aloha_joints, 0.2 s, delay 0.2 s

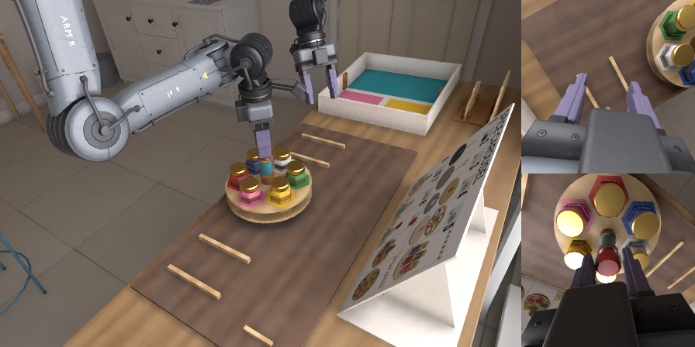R joints 11 20 -86 114 68 -103 156, 198 -24 934, 0 0 -100, -68 74 0, 39. L joints -31 61 -30 134 -17 -46 44, 225 207 952, 33 -26 -91, -62 -79 0, 56. Torso joints 610. Base. Camera 631 -571 1402, -50 61 -62, 82 57 -10
[-0.544, 1.064, -0.517, 2.333, -0.288, -0.805, 0.760, 0.60, 0.192, 0.348, -1.503, 1.994, 1.189, -1.799, 2.725, 0.42, 0.610, 0.000, 0.000, 0.000]

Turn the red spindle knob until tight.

[-0.544, 1.064, -0.516, 2.333, -0.289, -0.805, 0.761, 0.60, 0.196, 0.347, -1.508, 1.994, 1.189, -1.802, 2.736, 0.64, 0.610, 0.000, 0.000, 0.000]
